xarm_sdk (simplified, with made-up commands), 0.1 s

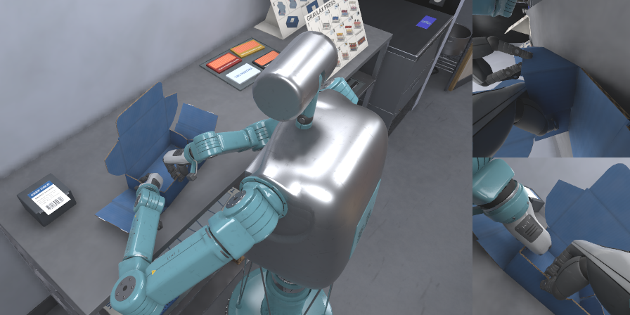R 424 72 73, 7 1 -100, 100 7 7, 0, tips 15 31 123, 20 43 123, 3 44 123. L 514 148 37, 77 2 -63, -7 100 -5, 0, tips 10 -39 124, 21 -50 125, 4 -51 124. Base. Camera -160 666 1040, 35 -58 -73, -85 -53 2
right.set_servo_cartesian([424.4, 71.7, 72.6, 175.9, -0.2, 93.9])
right.set_gripper_position(0)
right.move_thumb(14.9, 31.3, 123.4)
right.move_index(20.1, 43.3, 123.1)
right.move_middle(3.2, 44.1, 123.0)
left.set_servo_cartesian([514.4, 147.8, 37.2, -175.8, 50.5, -172.7])
left.set_gripper_position(0)
left.move_thumb(9.7, -38.8, 124.2)
left.move_index(20.5, -50.0, 125.4)
left.move_middle(3.8, -51.5, 124.3)
base.move(0.0, 0.0, 0.0)

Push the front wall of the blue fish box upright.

right.set_servo_cartesian([426.6, 72.5, 70.6, 175.8, -0.2, 93.9])
right.move_thumb(19.6, 56.7, 113.6)
right.move_index(19.0, 29.4, 115.7)
right.move_middle(4.7, 39.1, 120.1)
left.set_servo_cartesian([512.4, 150.0, 26.7, -176.3, 57.1, -173.1])
left.move_thumb(18.2, -68.9, 110.4)
left.move_index(19.0, -30.2, 115.5)
left.move_middle(4.5, -44.6, 120.4)
